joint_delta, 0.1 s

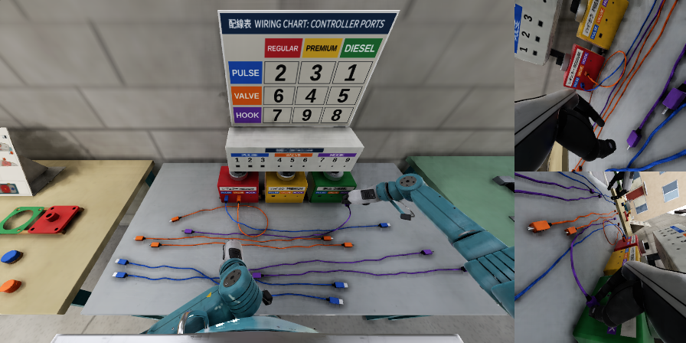R joints 36 44 -33 57 98 -63 -117, 520 -373 64, 42 0 -91, 1 100 1, 1, tips 13 36 124, 16 59 125, 7 45 62. L joints 4 12 -61 116 -39 -102 43, 293 100 69, 2 42 -91, -100 0 -2, 16, tips 16 -25 124, 15 -69 125, 7 -44 74. Torso joints 404. Base. Head 0 46. Camera 120 0 661, 69 0 -72, 0 -100 0

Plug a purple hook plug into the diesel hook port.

R499501499502498502503499t505525489i505475489m500499501 L489481502478483482521499t500499500i500500500m500501500
